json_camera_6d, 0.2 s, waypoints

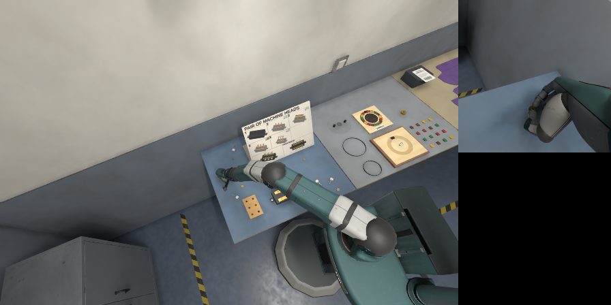R -39 171 1306, 7 54 84, -71 -57 42, 2, tips 18 34 106, 19 58 108, 7 44 69. Base. Camera 1205, -13 -48 -87
{"arm": {"position": [-0.039, 0.171, 1.306], "rotation": [-0.701, 0.627, -0.340, -0.709, -0.565, 0.421], "gripper": 0.002, "thumb": [0.018, 0.034, 0.106], "index": [0.019, 0.058, 0.108], "middle": [0.007, 0.044, 0.069]}, "base": [0.000, 0.000, 0.000]}

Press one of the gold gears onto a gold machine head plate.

{"arm": {"position": [-0.041, 0.166, 1.296], "rotation": [-0.701, 0.627, -0.340, -0.710, -0.565, 0.421], "gripper": 0.000, "thumb": [0.018, 0.036, 0.105], "index": [0.019, 0.054, 0.107], "middle": [0.007, 0.044, 0.066]}, "base": [0.000, 0.000, 0.000]}
